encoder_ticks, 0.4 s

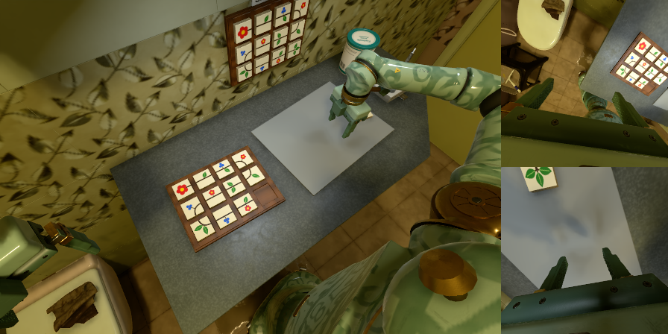R joints 66 90 -63 113 -125 105 103, 366 -472 76, -1 -1 -100, -92 40 0, 66. L joints 135 43 -103 92 164 -128 95, 464 238 320, 0 0 -100, 0 -100 0, 110. Torso joints 340. Base. Camera 244 69 682, 33 -35 -88, -74 -67 -1
2798,3075,1328,3332,626,3240,3221,66,3582,2533,875,3096,3913,592,3129,110,340,0,0,2048

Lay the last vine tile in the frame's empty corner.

2756,3136,1314,3150,698,3157,3047,66,3582,2533,874,3096,3913,592,3129,110,340,0,0,2048
